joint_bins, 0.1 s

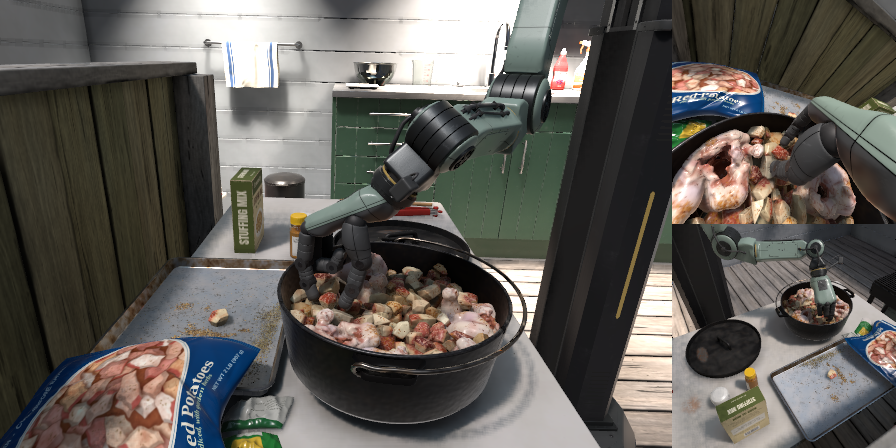R joints -56 15 78 -36 -80 86, 488 399 130, 7 14 -99, 91 -42 0, 17, tips 20 30 149, 20 81 151, 9 51 86, -13 49 78. Torso joints 658. Camera 476 959 445, 1 -94 -35, -100 -2 2

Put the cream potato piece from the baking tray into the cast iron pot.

128 128 128 128 128 128 36 128 128 128 128 128 128 128 128 128 128 128 128 128
